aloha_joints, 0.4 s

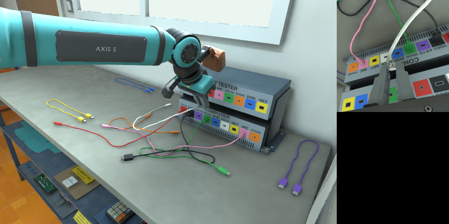R joints 17 -9 107 7 50 -12, 665 -162 162, 53 -6 -85, 13 99 1, 12. Base. Camera 99 -491 465, 68 57 -46, 65 -76 1
[0.296, -0.149, 1.859, 0.125, 0.878, -0.217, 0.11, 0.000, 0.000, 0.000]

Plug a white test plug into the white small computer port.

[0.411, -0.117, 2.049, 0.737, 0.474, -0.950, 0.00, 0.000, 0.000, 0.000]
